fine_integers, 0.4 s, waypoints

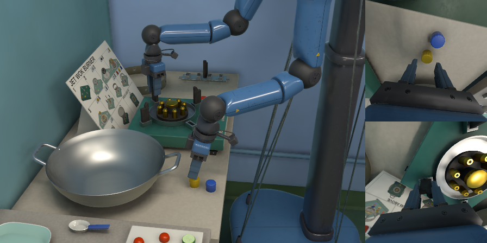R 555 -108 121, 1 0 -100, -59 80 0, 30. L 404 337 59, 24 -4 -97, 15 99 0, 45. Base. Camera 409 1467 866, 2 -87 -49, -100 -1 -2
55508,-10846,12064,-9798,29786,-10,2953,40450,33730,5921,2135,28923,-300,4473,0,0,0

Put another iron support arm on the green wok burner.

55438,-10811,11932,-9798,29784,14,4453,40463,33743,5915,2135,28924,-303,4473,-8,-3,0
